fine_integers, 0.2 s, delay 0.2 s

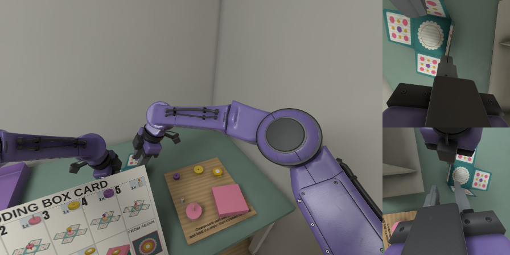R 579 109 173, 3 48 -87, 93 31 21, 34. L 592 204 81, 20 -13 -97, -98 6 -21, 0. Base. Camera 136 -12 641, 79 -12 -60, -15 -99 0
57920,10941,17332,-15915,-23248,-6288,3380,59165,20385,8064,-20876,22411,-3618,50,0,0,0

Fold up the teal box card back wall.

57931,10924,17335,-15918,-23247,-6298,3380,58546,17625,8040,-23502,19131,-3464,50,0,-1,0
